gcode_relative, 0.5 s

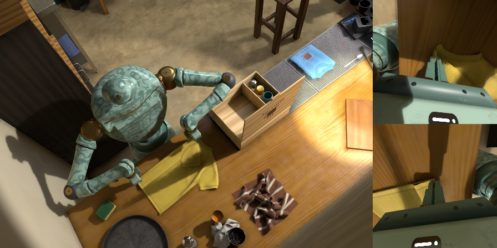R 364 -212 26, 1 1 -100, -100 -1 -1, 4. L 363 184 24, 1 0 -100, 100 0 1, 3. Base. Camera 1051 -73 1650, -43 15 -89, 58 80 -15

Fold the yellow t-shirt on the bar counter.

T1 G91 G1 X-0.9 Y-0.3 Z-0.6 A0.0 B0.0 C0.0 S0.3
T2 G91 G1 X-1.0 Y0.3 Z-1.4 A0.0 B0.2 C-0.1 S0.3
